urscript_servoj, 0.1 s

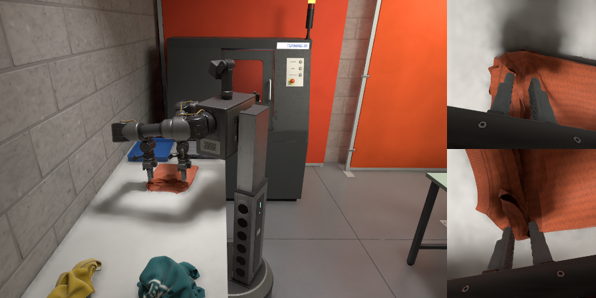R joints 83 -21 -113 104 -71 -11 11, 288 86 66, 0 0 -100, 39 -92 0, 22. L joints 83 24 -108 103 -71 -11 12, 471 175 67, 0 0 -100, 39 -92 0, 22. Torso joints 796. Base. Camera -688 1372 934, 44 -81 -39, -87 -48 1
servoj([1.4538, -0.3649, -1.9714, 1.8109, -1.2436, -0.1924, 0.1951]) # right
rq_move(204) # right
servoj([1.4542, 0.4239, -1.8824, 1.8047, -1.2448, -0.1872, 0.2010]) # left
rq_move(203) # left
set_torso([0.796])
set_base([0.000, 0.000, 0.0000])

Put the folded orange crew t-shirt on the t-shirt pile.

servoj([1.4539, -0.3627, -1.9718, 1.8124, -1.2432, -0.1930, 0.1943]) # right
servoj([1.4542, 0.4192, -1.8826, 1.7999, -1.2442, -0.1856, 0.1924]) # left
rq_move(202) # left
set_base([0.000, 0.000, 0.0046])
